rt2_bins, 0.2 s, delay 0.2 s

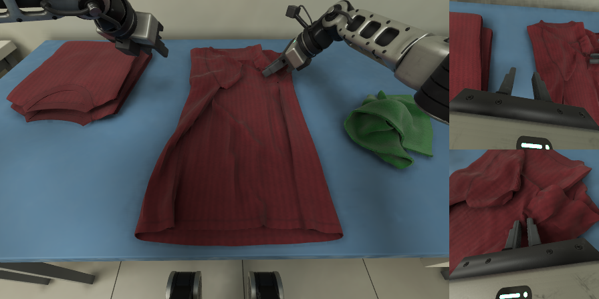R 678 -131 822, 30 60 -74, 89 -46 0, 14. L 611 169 916, 65 -18 -74, -27 -96 0, 34. Base. Head 0 52. Camera 115 0 1156, 62 0 -79, 0 -100 0

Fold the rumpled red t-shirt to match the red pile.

0 128 128 128 128 128 128 241 128 128 128 128 128 128 175 128 128 128 128 128
